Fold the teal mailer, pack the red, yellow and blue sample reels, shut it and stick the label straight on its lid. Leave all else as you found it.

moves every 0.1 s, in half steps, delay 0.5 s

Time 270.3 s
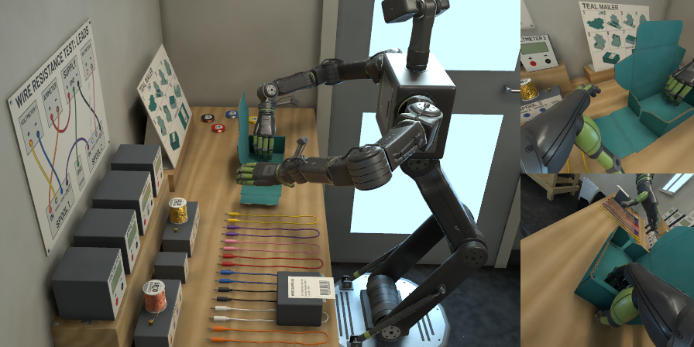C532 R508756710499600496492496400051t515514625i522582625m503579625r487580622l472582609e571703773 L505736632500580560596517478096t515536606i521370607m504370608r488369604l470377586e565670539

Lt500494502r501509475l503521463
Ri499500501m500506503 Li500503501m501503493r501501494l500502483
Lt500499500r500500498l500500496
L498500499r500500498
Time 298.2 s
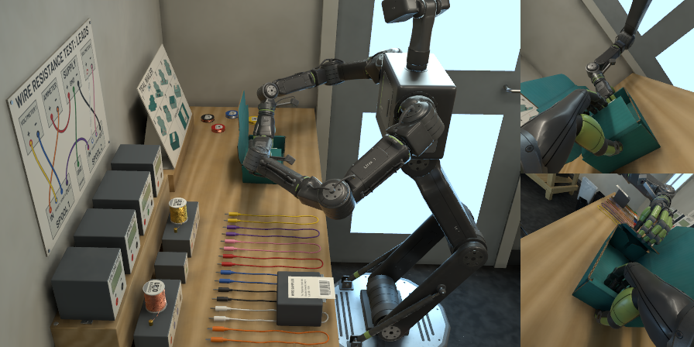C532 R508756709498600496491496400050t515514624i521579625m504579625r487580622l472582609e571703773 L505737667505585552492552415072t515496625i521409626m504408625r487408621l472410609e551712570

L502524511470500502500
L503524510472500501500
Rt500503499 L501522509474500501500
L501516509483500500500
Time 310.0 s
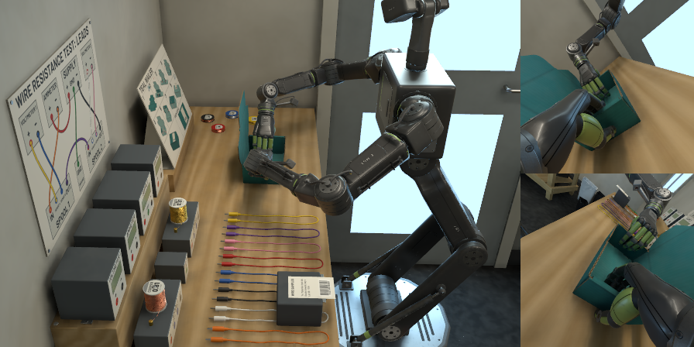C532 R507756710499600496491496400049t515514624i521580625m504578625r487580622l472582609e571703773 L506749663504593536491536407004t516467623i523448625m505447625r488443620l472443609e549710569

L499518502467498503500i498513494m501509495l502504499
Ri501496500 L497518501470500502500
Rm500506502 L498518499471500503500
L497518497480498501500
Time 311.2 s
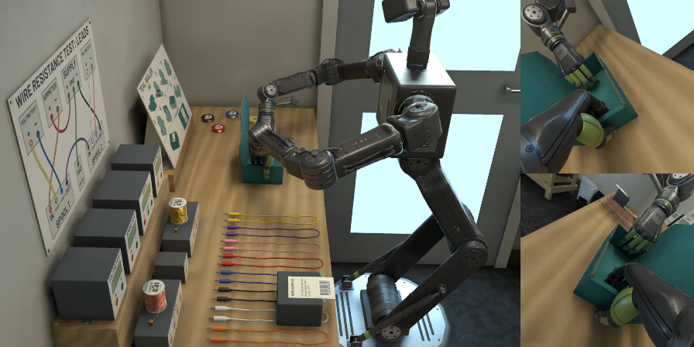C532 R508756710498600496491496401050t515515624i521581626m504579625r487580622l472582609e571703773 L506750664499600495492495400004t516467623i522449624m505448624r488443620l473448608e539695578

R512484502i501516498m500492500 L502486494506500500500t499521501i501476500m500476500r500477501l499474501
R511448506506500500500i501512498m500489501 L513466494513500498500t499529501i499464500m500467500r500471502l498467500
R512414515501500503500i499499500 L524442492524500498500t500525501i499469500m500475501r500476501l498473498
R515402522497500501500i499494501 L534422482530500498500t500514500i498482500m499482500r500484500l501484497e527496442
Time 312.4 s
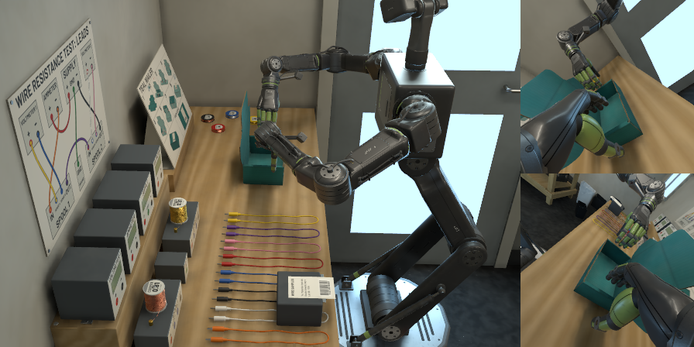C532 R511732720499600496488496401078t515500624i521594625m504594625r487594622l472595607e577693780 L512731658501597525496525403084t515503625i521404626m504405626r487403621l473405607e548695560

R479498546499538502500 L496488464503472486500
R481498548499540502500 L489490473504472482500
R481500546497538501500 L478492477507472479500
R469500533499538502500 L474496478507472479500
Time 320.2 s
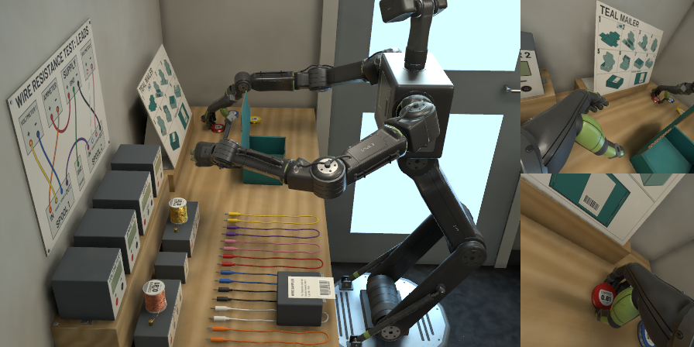C532 R457756762500600500403500524049t515516624i521580625m504580625r487572621l473574609e558704760 L465717641525562575595500469084t515503625i521404626m504404626r487403622l473403606e545692563

R503494499
R503484499
R504468499
R510444497
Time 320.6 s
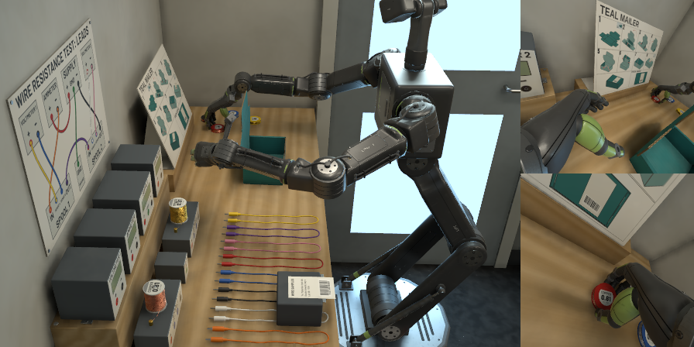C532 R457756762500600500403500524049t515516624i521580625m504580625r487572621l473574609e558710755 L465717641525562575595500469084t515503625i521404626m504404626r487403622l473403606e545692563

R521428495
R549440488501496504500
R580462480501492509500e570532546
R592472474500492511500
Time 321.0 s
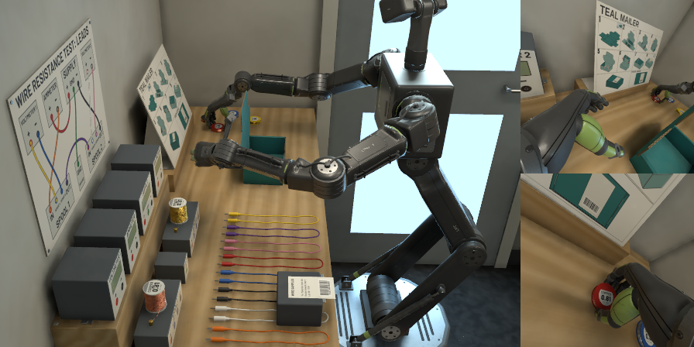C532 R458754762500600500403500524049t515516624i521580625m504580625r487572621l473574609e558710755 L465717641525562575595500469084t515503625i521404626m504404626r487403622l473403606e545692563

R593470472500492511500
R591472471500492511500
R590474468500492511500
R580480465502492507500
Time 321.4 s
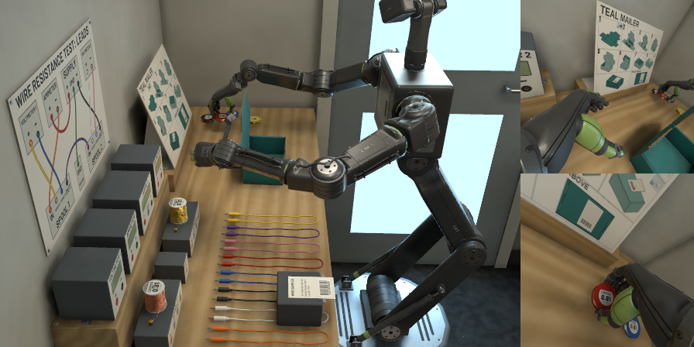C532 R465742760497600501403497522049t515516624i521580625m504580625r487572621l473574609e562710761 L465717641525562575595500469084t515503625i521404626m504404626r487403622l473403606e545692563

R572484460501492504500
R566486458501492504500
R564486459500494506500
R564488459500494506500
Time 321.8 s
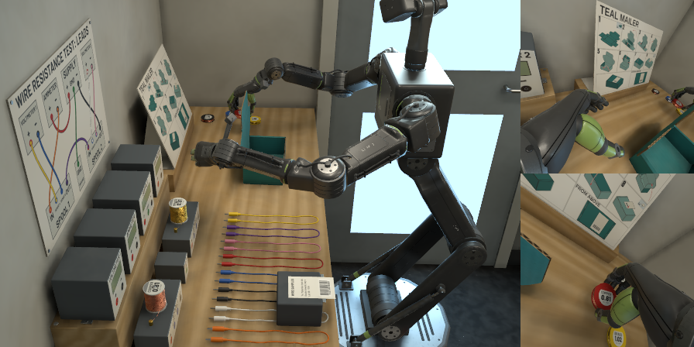C532 R484736754488599502402487517049t515516624i521580625m504580625r487572621l473574609e581715772 L465717641525562575595500469084t515503625i521404626m504404626r487403622l473403606e545692564

R561488454499494504500
R546490438499496502500
R528494421t503531492
R519496411
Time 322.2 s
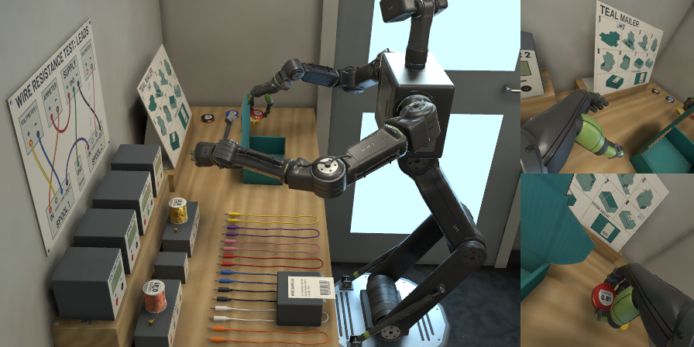C532 R499733746482598502402482511049t515516624i521580625m504580625r487572621l473574609e594714778 L465717641525562575595500469084t515503625i521404626m504404626r487403622l473403606e545692564

R515496410
R505496402501500498500
R495498394
R490498392501500498500
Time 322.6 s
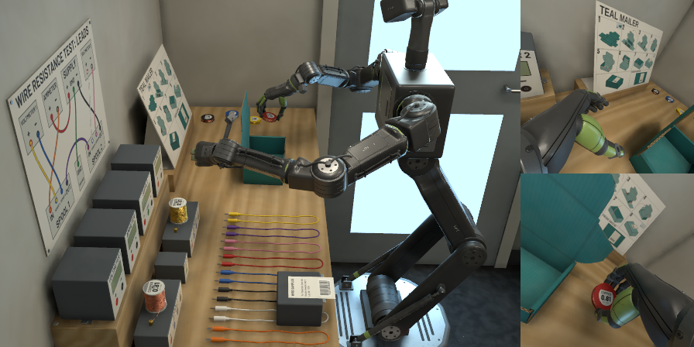C532 R510731735479598501403479508049t515516624i521580625m504580625r487572621l473574609e601714779 L466717641525562575595500469084t515503625i521404626m504404626r487403622l473403606e545692564

R488498392499498497500e421524412
R488498390499498497500e428516410
R490500392e438510406
R489500394501500498500e447504405
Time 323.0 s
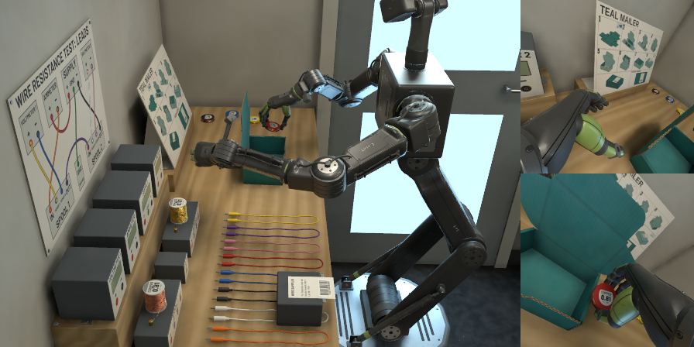C532 R512731714480598501402480508049t515516624i521580625m504579625r487572621l473574609e588724768 L465717641525562575595500469084t515503625i521404626m504404626r487403622l473403606e545692564

R489504400499500496500e454500409
R484524426498500487500
R479550458498500476500
R484566486498500476500
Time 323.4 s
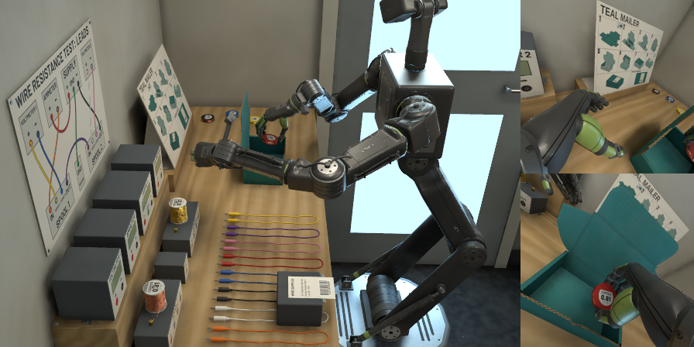C532 R509731690482598501402482508049t515516624i521580625m504579625r487572621l473574609e572730748 L465717641525562575595500469084t515503625i521404626m504404626r487403622l473403606e545692564

R494572498497500484500
R501566504496500492500
R503554503
R504536501
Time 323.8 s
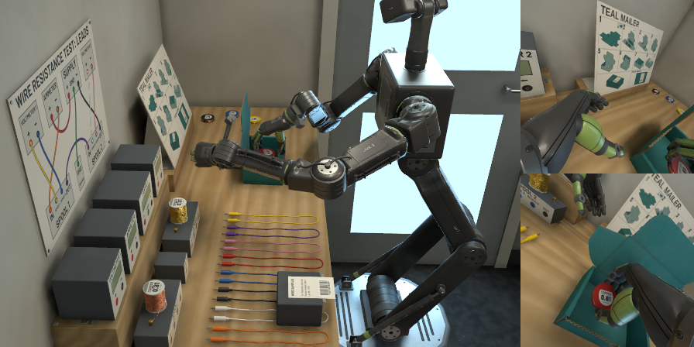C532 R506736671489599501401489508049t516516624i521580625m504579625r487572621l473574609e562731729 L465718640525562575595500469084t515503625i521404626m504404626r487403622l473403606e545692564

R504522501
R501510503
hold
hold
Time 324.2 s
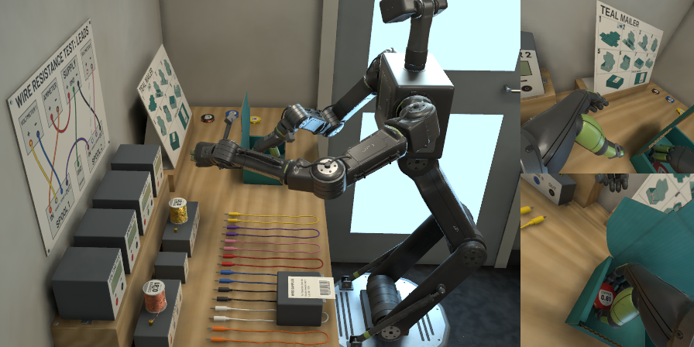C532 R504750670501600500400501508049t515516624i521580625m504579625r487572621l473574609e565734727 L465717641525562575595500469084t515503625i521404626m504404626r487403622l473403606e545692564

Rt502523495i499485498m500491498
R501496503t500508499i500495499m500497499
R502494501t500499500i500501500m500501500r500501500l500501500
R502490501t500497500i500503500m500503500r500504500l500504500
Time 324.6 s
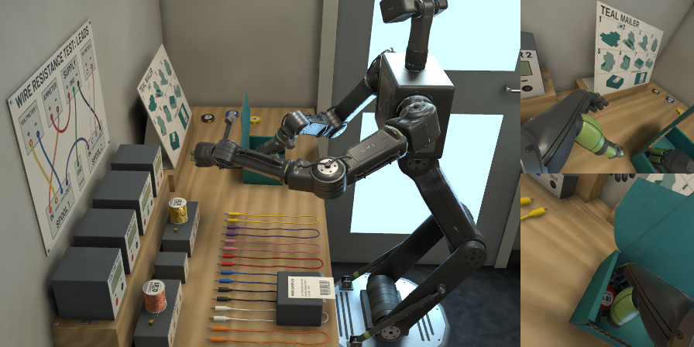C532 R504755670500600499400500508049t515516624i521580625m504579625r487572621l473574609e568736728 L465717640525562575595500469084t515503625i521404626m504404626r487403622l473403606e545692564

R502486501t500496500i500505500m500505500r500506500l500506500
R504480501t500483500i500516500m500516500r500519500l500520498
R504460501501500503500t500486500i500512500m500511500r500516501
R504436501501500504500t500491500i500506500r500513500e473478497
R507424505500500511500t500499500i500499500
R510426512501500515500
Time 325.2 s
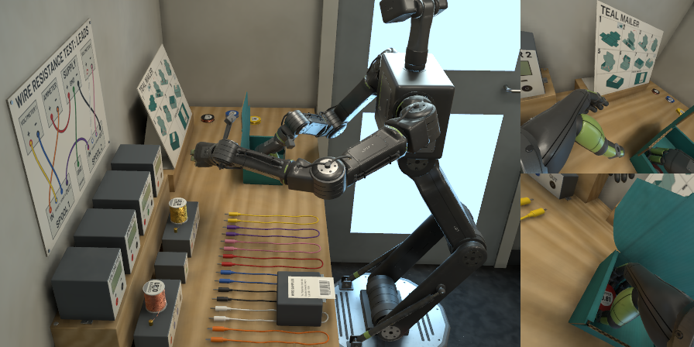C532 R504754670500600500400500508053t516513624i521582625m504581625r487573621l473575609e568736728 L465717640525562575595500469084t515503625i521404626m504404626r487403622l473403606e545692564

R519436530503500516500
R524448553502500513500t500501500
R522470576
R516488593
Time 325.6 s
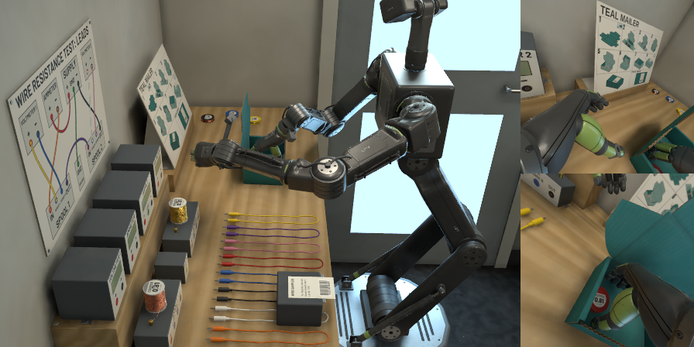C532 R504746670498600500400498508080t515499625i521595626m504594625r487592622l473594607e565733727 L465717640525562575595500469084t515503625i521404626m504404626r487403622l473403606e545692564

R513496600e542492585
R513498600e549488588
R513498600e555484583
R514498598
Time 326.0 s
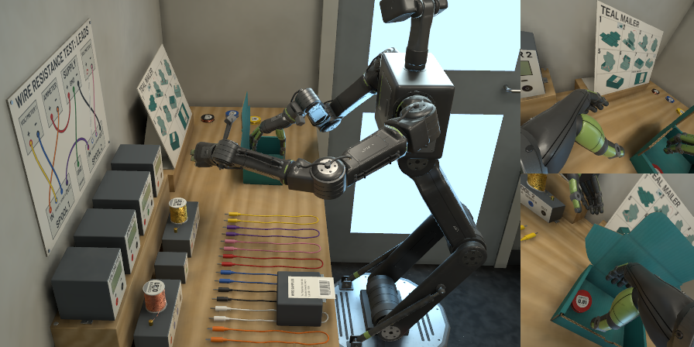C532 R507732676487599501401487508079t515500625i521593626m504594625r487594622l473595607e563731732 L465717640525562575595500469084t515503625i521404626m504404626r487403622l473403606e545692564

R514498596
R512498596
R503498592500508500500
R494500587501516498500
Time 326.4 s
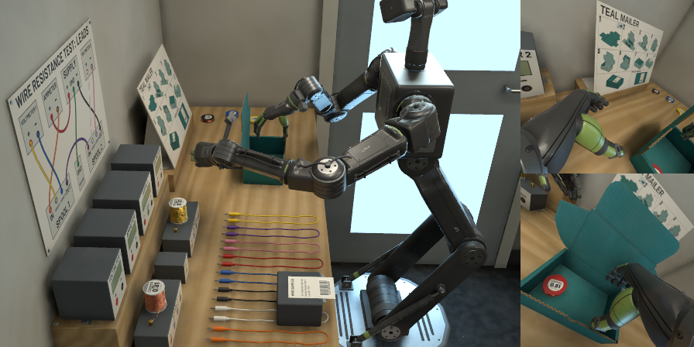C532 R510731697486599501401486508078t515500625i521593626m504594625r487594622l473595607e573729750 L465717641525562575595500469084t515503625i521404626m504404626r487403622l473403606e545692564

R491502584499520497500
R492502582499518496500
R491500584501518496500
R489502585501518498500
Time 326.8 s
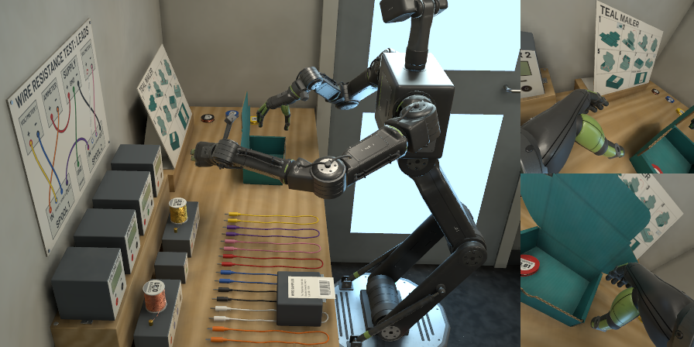C532 R512731719486599501401486508078t515500625i521593626m504594625r487594622l473595607e587724767 L465717641525562575595500469084t515503625i521404626m504404626r487403622l473403606e545692564

R479512584499518497500
R468520584499516496500
R461524584499514496500
R459524585501512498500
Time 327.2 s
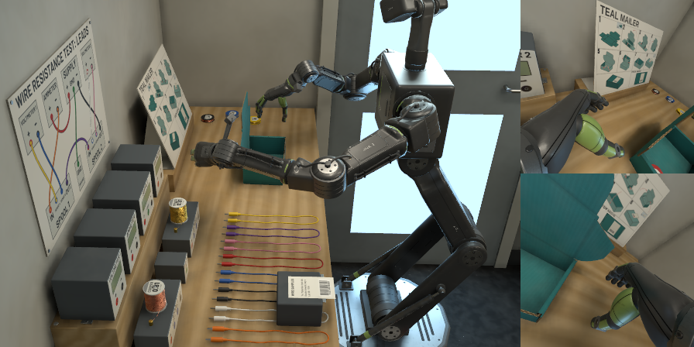C532 R511731738489599501403489520078t515500625i521593626m504594625r487594622l473595607e595719775 L465717641525562575595500469084t515503625i521404626m504404626r487403622l473403606e545692564

R460524583501514498500
R464522576499514497500
R479514548501508498500
hold
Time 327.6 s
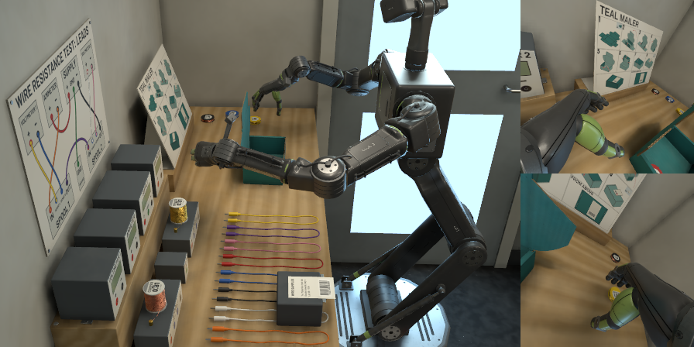C532 R507733754491600502405491531078t515500625i521593626m504594625r487594622l473595607e598716778 L466717641525562575595500469084t515503625i521404626m504404626r487403622l473403606e545692564

hold
hold
hold
R501498498
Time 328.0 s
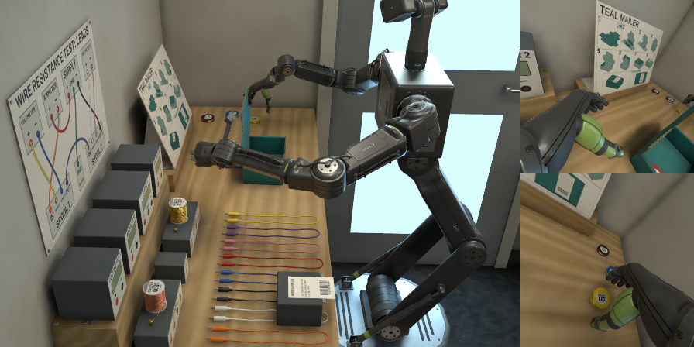C532 R497740775495600501409495542078t515500625i521593626m504594625r487594622l473595607e594715777 L465717641525562575595500469084t515503625i521404626m504404626r487403622l473403606e545692564

R499506502
R495522509497500497500
R493534513496502494500
R493534514498502493500
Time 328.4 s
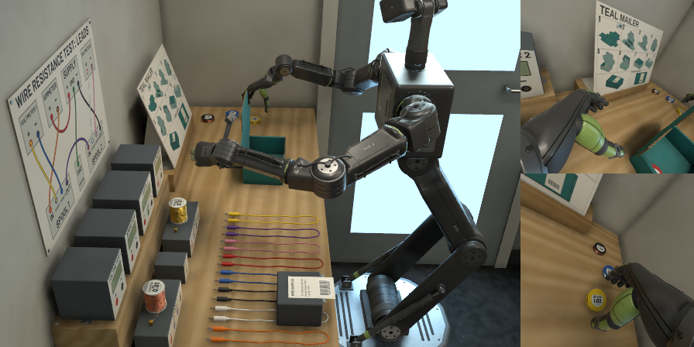C532 R496741777495600502410495543078t515500625i521593626m504594625r487594622l473595607e593715777 L465717641525562575595500469084t515503625i521404626m504404626r487403622l473403606e545692564

R494536511499502496500
R498538506
R502536501
R503524497
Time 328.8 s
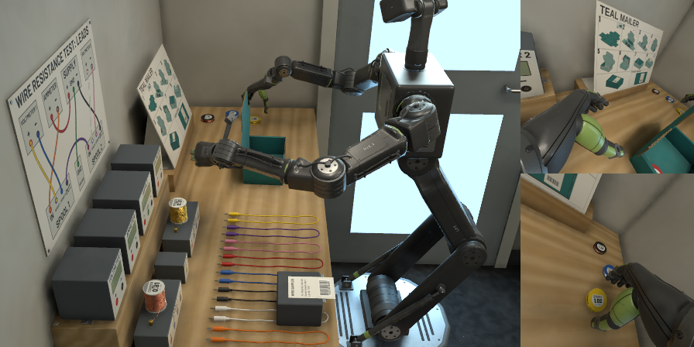C532 R495743778497600501410496543078t515500625i521593626m504594625r487594622l473595607e593716776 L465717641525562575595500469084t515503625i521404626m504404626r487403622l473403606e545692564

R503512497
hold
hold
hold
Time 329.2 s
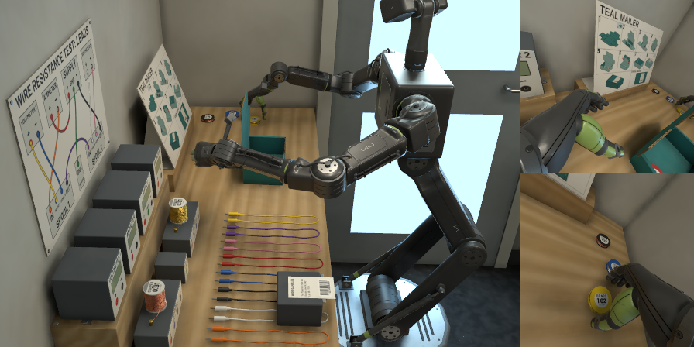C532 R493752781500600500410500544078t515500625i521593626m504594625r487594622l473595607e591718774 L465717641525562575595500469084t515503625i521404626m504404626r487403622l473403606e545692564

Rt500505500i500495500m500494500r500494500l500497501
Rt500511500i500489500m500488500r500488500l500491502
Rt499511500i500489500m500488500r500488500l500489502
Rt499510500i500489500m500488500r500488500l500486501
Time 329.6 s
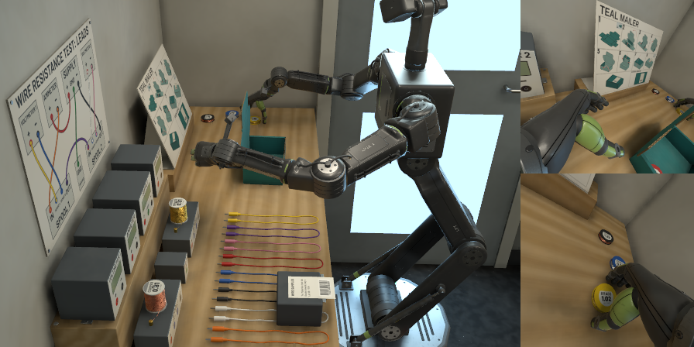C532 R494756781500600500410500544078t515500625i521593626m504594625r487594622l473595607e592719773 L465717641525562575595500469084t515503625i521404626m504404626r487403622l473403606e545692564

Rt500509500i500489500m500488500r500488500l500488500
Rt500509500i500488500m500488500r500489500l500489500
Rt501504499i500498499m500500499r500498500l500499500
Rt501518497i499494498m501499498
Rt502531493i499488497m501496498
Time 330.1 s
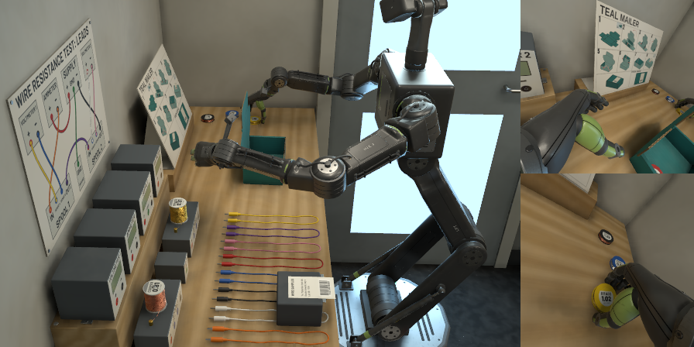C532 R494756781500600500410500544063t515508625i521586626m504586625r487585622l473588609e592719773 L465717641525562575595500469084t515503625i521404626m504404626r487403622l473403606e545692564

Rt502531493i499485497m501493498
Rt502531493i499481497m500488498r500497500l500497500
Ri499480497
hold
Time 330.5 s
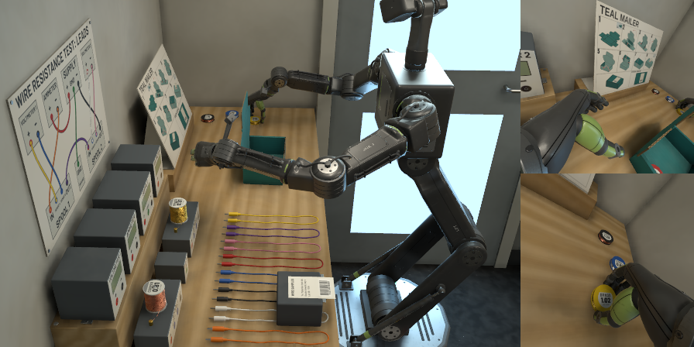C532 R494756781500600500410500544050t515511625i521577626m503576626r487571622l473573609e592719773 L465717641525562575595500469084t515503625i521404626m504404626r487403622l473403606e545692564

Rt502531492
hold
R503496499
R503486499
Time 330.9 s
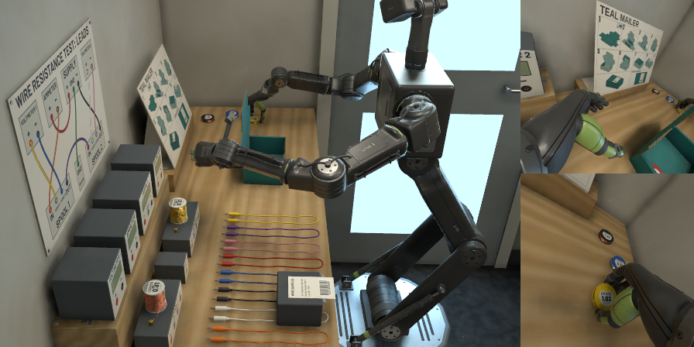C532 R494756780500600500410500544048t515515624i521578625m504579625r487572622l473574609e592719773 L465717641525562575595500469084t515503625i521404626m504404626r487403622l473403606e545692564

R501468498
R500440489
R503424473500498500500
R521434448501492504500
R539454427504486508500e529494515
R547462415503484510500e533496514
